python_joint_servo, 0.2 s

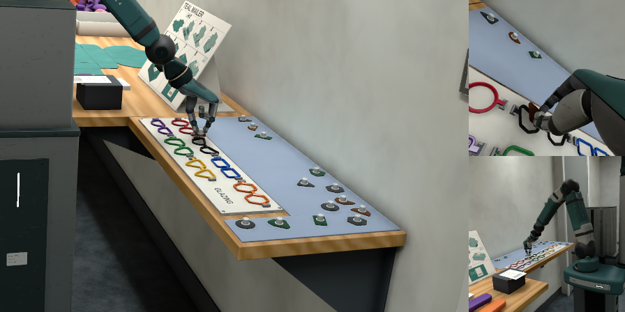R joints 101 8 128 5 0, -15 -475 46, -1 -5 -100, -19 -98 5, 2, tips 15 34 125, 16 57 126, 6 45 64. Torso joints 485. Base. Camera -1829 203 653, 87 -37 -33, -36 -93 11
arm.servo_j([1.760, 0.139, 2.231, 0.081, 0.002])
arm.gripper.move(0.002)
arm.move_thumb(0.015, 0.034, 0.125)
arm.move_index(0.016, 0.057, 0.126)
arm.move_middle(0.006, 0.045, 0.064)
torso.move(0.485)
base.move(0.000, 0.000, 0.000)

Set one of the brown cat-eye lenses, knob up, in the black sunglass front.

arm.servo_j([1.756, 0.163, 2.245, 0.043, 0.005])
arm.gripper.move(0.000)
arm.move_thumb(0.016, 0.044, 0.122)
arm.move_index(0.017, 0.048, 0.123)
arm.move_middle(0.006, 0.044, 0.064)
